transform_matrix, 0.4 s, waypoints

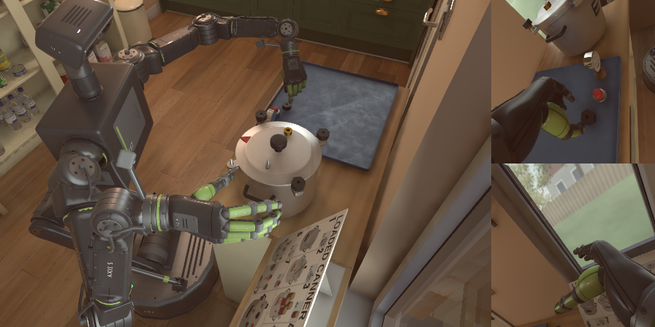R 477 -340 412, 69 68 -25, 72 -66 20, 96, tips 15 -12 123, 21 106 124, 4 106 125, -13 107 122, -28 104 102. L 542 333 76, 0 0 -100, -27 96 0, 29, tips 15 -16 124, 15 -77 125, 7 -43 74, -10 -40 66, -22 -39 60. Base. Camera 525 -684 898, -10 64 -77, 99 10 -4
right matrix: 0.027 0.722 0.691 0.477 0.318 -0.662 0.679 -0.340 0.948 0.201 -0.247 0.412; gripper: 0.096; thumb: 0.015 -0.012 0.123; index: 0.021 0.106 0.124; middle: 0.004 0.106 0.125; ring: -0.013 0.107 0.122; little: -0.028 0.104 0.102
left matrix: -0.962 -0.272 0.000 0.542 -0.272 0.962 0.000 0.333 0.000 0.000 -1.000 0.076; gripper: 0.029; thumb: 0.015 -0.016 0.124; index: 0.015 -0.077 0.125; middle: 0.007 -0.043 0.074; ring: -0.010 -0.040 0.066; little: -0.022 -0.039 0.060
base: 0.000 0.000 0.000

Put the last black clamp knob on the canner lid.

right matrix: 0.027 0.722 0.692 0.477 0.317 -0.662 0.679 -0.340 0.948 0.201 -0.246 0.412
left matrix: -0.959 -0.285 0.010 0.539 -0.285 0.959 -0.002 0.338 -0.009 -0.004 -1.000 0.026; thumb: 0.016 -0.016 0.124; little: -0.021 -0.039 0.059
base: 0.000 0.000 0.001
